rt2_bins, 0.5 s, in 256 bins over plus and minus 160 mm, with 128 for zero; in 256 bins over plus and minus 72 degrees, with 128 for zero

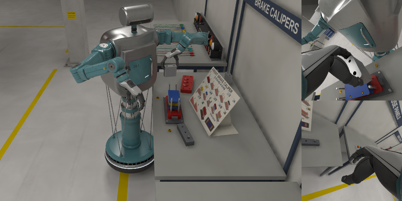R 578 -392 318, 0 0 -100, 98 17 0, 59, tips 15 10 125, 24 84 125, 6 84 125. L 302 126 276, 0 0 -100, 50 87 0, 78, tips 15 0 124, 24 -93 125, 6 -93 125. Base. Camera 1506 -1102 1074, -64 56 -53, 65 76 1

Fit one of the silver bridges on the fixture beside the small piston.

0 128 128 128 128 128 128 99 128 128 128 128 128 128 128 128 128 128 128 128 128 128 128 87 128 128 128 128 128 128 128 128 128 128 175 112
